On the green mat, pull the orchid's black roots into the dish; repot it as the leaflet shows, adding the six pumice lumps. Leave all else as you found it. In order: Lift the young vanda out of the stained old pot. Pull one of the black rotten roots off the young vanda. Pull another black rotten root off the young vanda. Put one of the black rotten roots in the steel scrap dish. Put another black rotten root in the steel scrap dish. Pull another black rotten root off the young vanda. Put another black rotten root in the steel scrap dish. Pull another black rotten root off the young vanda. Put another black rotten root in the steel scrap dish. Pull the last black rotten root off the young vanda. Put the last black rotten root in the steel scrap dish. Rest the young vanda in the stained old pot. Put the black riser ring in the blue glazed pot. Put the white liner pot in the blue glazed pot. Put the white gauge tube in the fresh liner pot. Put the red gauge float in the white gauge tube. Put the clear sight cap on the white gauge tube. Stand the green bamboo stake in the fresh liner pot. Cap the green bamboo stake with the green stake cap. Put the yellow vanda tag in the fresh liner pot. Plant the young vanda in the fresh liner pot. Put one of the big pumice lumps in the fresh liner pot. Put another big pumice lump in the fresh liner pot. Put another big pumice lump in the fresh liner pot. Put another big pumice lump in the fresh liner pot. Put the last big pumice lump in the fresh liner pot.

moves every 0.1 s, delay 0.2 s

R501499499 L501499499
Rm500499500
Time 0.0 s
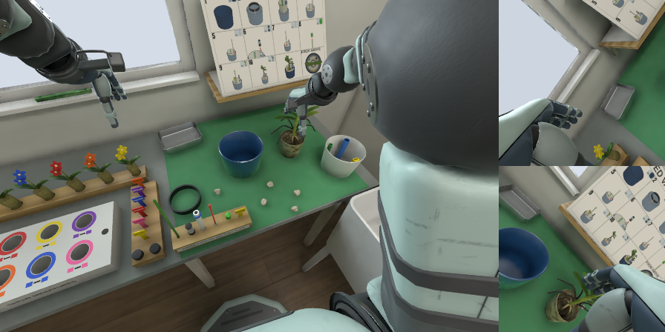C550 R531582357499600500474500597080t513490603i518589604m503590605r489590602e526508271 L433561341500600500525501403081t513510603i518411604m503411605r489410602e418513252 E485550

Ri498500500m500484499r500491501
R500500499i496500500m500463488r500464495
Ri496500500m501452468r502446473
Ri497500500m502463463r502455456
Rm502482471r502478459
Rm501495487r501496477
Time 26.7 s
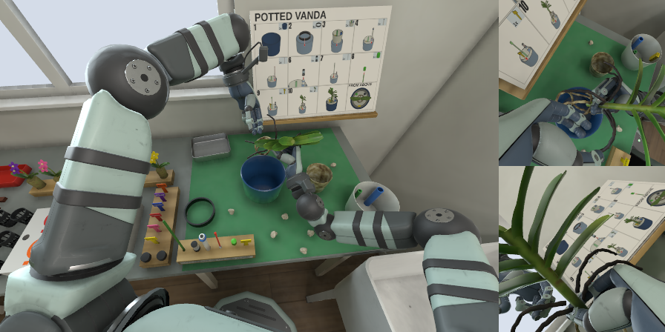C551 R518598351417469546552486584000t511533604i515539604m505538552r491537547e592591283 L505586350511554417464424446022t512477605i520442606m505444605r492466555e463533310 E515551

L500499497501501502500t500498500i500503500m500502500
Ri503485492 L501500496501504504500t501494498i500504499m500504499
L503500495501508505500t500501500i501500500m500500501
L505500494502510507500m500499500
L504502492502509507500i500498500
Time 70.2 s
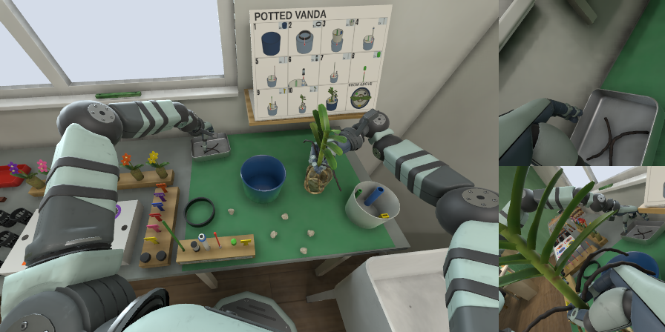C551 R544600328455519413418531549000t510533604i515537603m505538553r491537547e593576284 L460644399500600500485500401081t513510603i520411604m505410605r492466555e432558319 E515551

R485499501502506507500 L506490493495492498500t500488501i500506501m500508500
R478500503502509510500 L510485490493488497500t500486501i500508500m500510500
R473500504503511513500t510521492i503485492 L512483488491486497500t500488500i500509500m500511500
R470501505503512514500 L512482488489485497500t500489500m500511500
R469500505503512514500 L512482487489485497500t500488500i501506499m500511500
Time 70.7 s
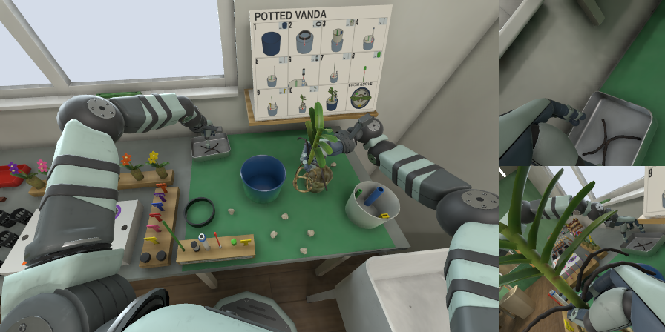C551 R534600330442514419421517559000t510533604i515537603m505538553r491537547e594577284 L464639396505599490501490401062t512496605i519422606m505420605r492466555e435554319 E515551

R469500505503512514500i504483490 L512482487490485497500t500488500i501507499m500512500
R469500505503512514500t510517493i503485492 L512481487490485496500t500488500i500510500m500512500
R472500504502511513500t509514495i502489494 L512482488489485496500t500490500i500511500m500512500
R477500503502510511500i502489495 L512482487489485497500t500497500i500511500m500511500
R485500502502506507500 L512482487490485497500t500497500i500511500m500506500
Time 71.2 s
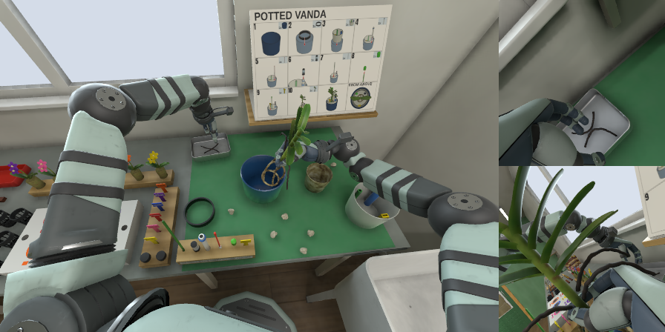C551 R517599335424500435435495575000t510533604i515538603m505538553r491537547e592581285 L471630389517595473527469409030t512479605i520434606m505438606r492466555e444550319 E515551

L512482487490485496500t500497500i500506500m500505500
R499499498500501500500i502487494 L511482487490485496500t500497500i500506500
L511482487490485497500t501497499i500502499m500503499
L511483486489485497500t501489497i499506499m500506498r500500498
L512483485489485496500t500500499i500501500m500501500r500500501
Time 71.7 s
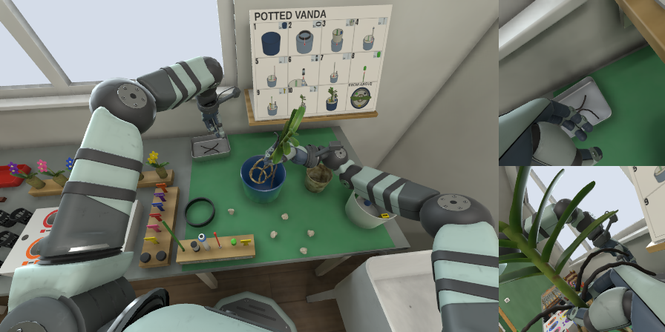C551 R513600335421496439440490579000t511533604i515539604m505538553r491537547e591582285 L478620382533587463549450428017t513475605i520445605m505446605r492466555e453548319 E515551

L512483485490485496500t500502500m500499500r500500501e523501498
L511483485490485496500m500497501r500500501e520498497
L510483485489485497500t500503501e519499497
L510483484489485497500e517501497
L511483484489485496500
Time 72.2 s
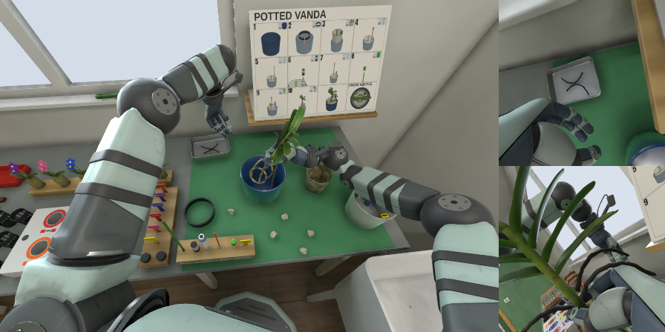C551 R513600335421496439440490579000t511533604i515539604m505538553r491537547e591582285 L485611375551576458562435456015t513475604i520447605m505447605r492466556e464547317 E515551

L511484484489485496500
L511483484489485496500
L511483484489485496500
L511484484490485496500
L511484484490485496500e498492497
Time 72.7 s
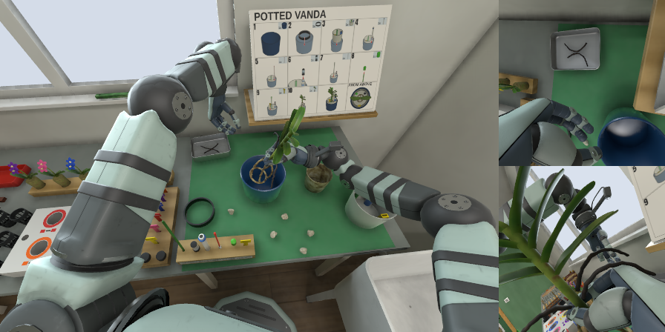C551 R513600335421496439440490579000t511533604i515539604m505538553r491537547e591582285 L492601368567563461564424489016t513475604i520447605m505446605r492466555e468544315 E515551

L511484484489485496500e493489497
L511484484489485496500e491489497
L511484484490485496500e489490497
L512483485490485496500e487491497
L512483485489485496500e485492498
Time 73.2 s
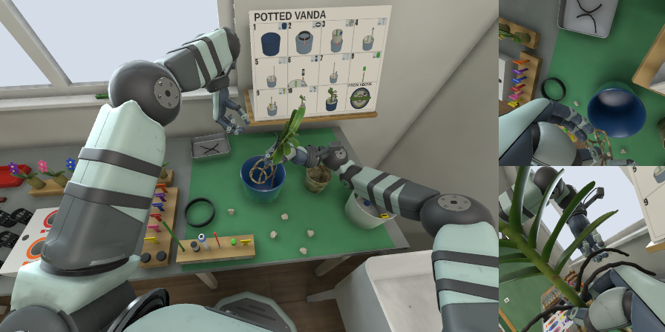C551 R513600335421496439440490579000t511533604i515539604m505538553r491537547e591582285 L499592361582551472557421523016t513475604i520447605m505446605r492466555e464538313 E515551

L512484484489486496500e484494499
L515489485492488497500e488500501
L520497488494491498500e494507505
L518501492496495499500e499508505
Le502505503
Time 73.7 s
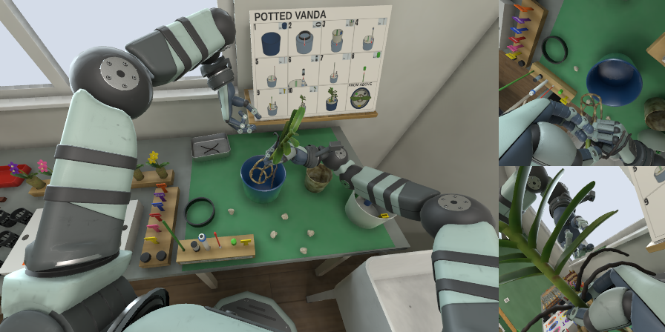C551 R513600336421496439440490579000t511533604i515539604m505538553r491537547e591582285 L508585355590542485543424549016t513475604i520447605m505446605r492466555e456536313 E515551

Rt507514495 L502500497
hold
L499500497
hold
R500499499
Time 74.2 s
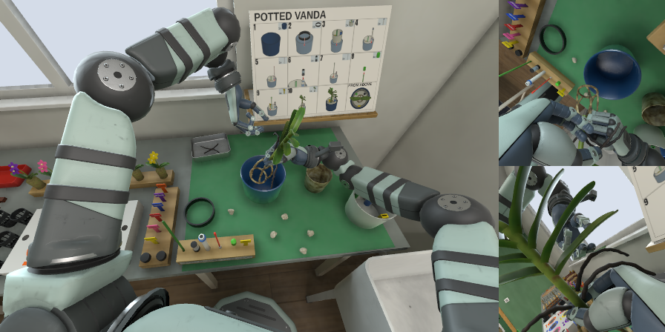C551 R513600336421496439440490579000t511533604i515539604m505538553r491537547e591582285 L510585354590542486543425550016t513475604i520447605m505446605r492466555e456536313 E515551

hold
hold
L501501497
L506506495
L511511493e496511506
L514511493500501500500e493510505
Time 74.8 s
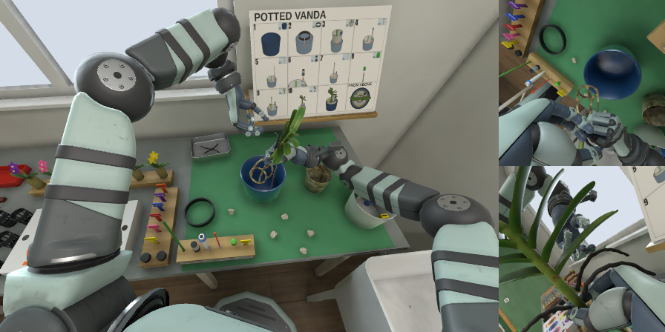C551 R513600336421496439440490579000t511533604i515539604m505538553r491537547e591582285 L511586354590542486543425550016t513475604i520447605m505446605r492466555e456538314 E515551

L514509494e497508504
R500498498 L514507494e501506503
L513506495e503506503
L508503496
L502501497
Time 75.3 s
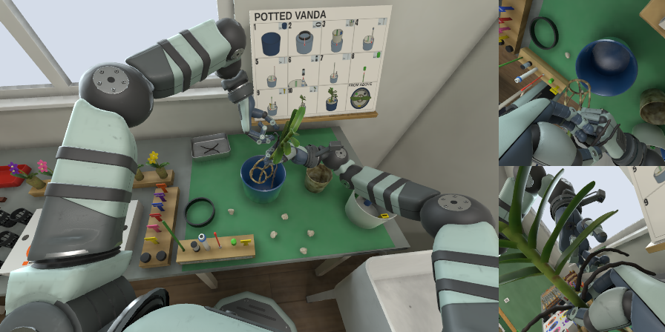C551 R513600336421496439440490579000t511533604i515539604m505538553r491537547e591582285 L519591352590542486543425550016t513475604i520447605m505446605r492466555e453541316 E515551

hold
hold
Ri502486493
hold
hold
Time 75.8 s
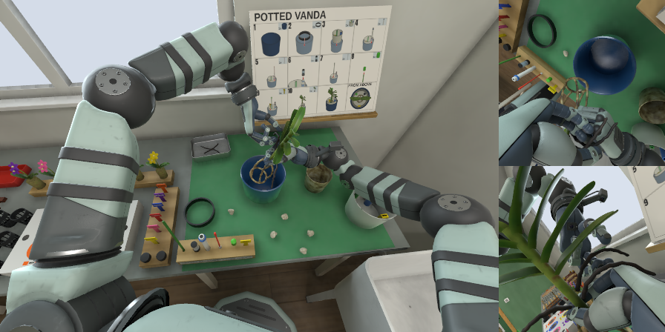C551 R513600336421496439440490579000t511533604i515539604m505538553r491537547e591582285 L519592351590542486543425550016t513475604i520447605m505446605r492466555e454542316 E515551

L499500497
hold
hold
hold
Lt500497500i500504500m500504500
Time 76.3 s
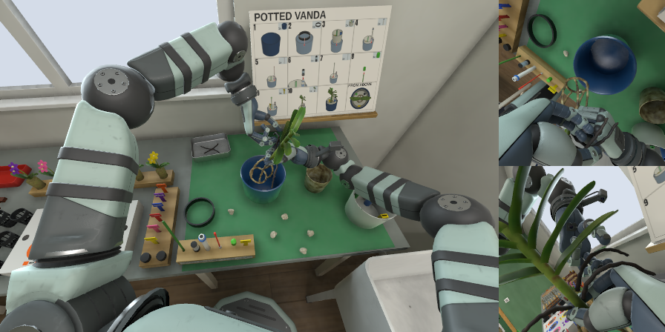C551 R513600336421496439440490579000t510533604i515538604m505538553r491537547e591582285 L519592351590542486543425550016t513475604i520447605m505446605r492466555e453542316 E515551

Lt500495500i500505500m500505500
Li500505500m500505500
Lt500496500i500506500m500505500
Lt500496500i500506500m500505500
Lt500496500i500506500m500505500
Lt500499500i500503500m500502500
Lt502479491i497510495m499510494r500500499
